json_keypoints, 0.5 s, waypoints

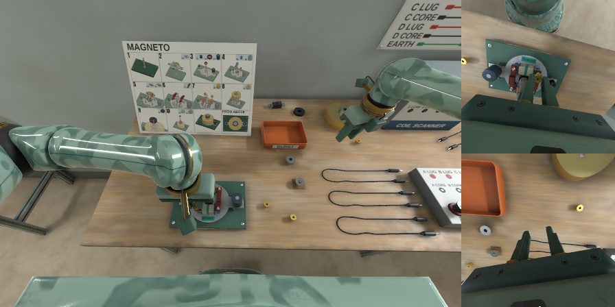R 515 -360 95, 7 3 -100, 28 -96 -1, 33. L 302 89 86, 1 -1 -100, 1 100 -1, 15. Base. Head 0 55. Camera 140 0 538, 57 0 -82, 0 -100 0
{"right": {"points": [506.9, -363.3, 214.7, 507.7, -334.5, 95.3, 522.5, -385.1, 94.8]}, "left": {"points": [301.0, 89.9, 205.9, 302.3, 106.6, 85.8, 301.9, 71.9, 86.0]}, "base": [0.0, 0.0, 0.000], "head": [0.000, 0.962]}

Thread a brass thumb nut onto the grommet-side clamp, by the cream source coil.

{"right": {"points": [555.8, -455.9, 179.4, 556.2, -429.2, 59.5, 556.1, -482.0, 59.4]}, "left": {"points": [301.6, 90.3, 206.2, 302.3, 100.3, 86.2, 302.1, 80.3, 86.2]}, "base": [0.3, -0.2, 0.000], "head": [0.011, 0.952]}
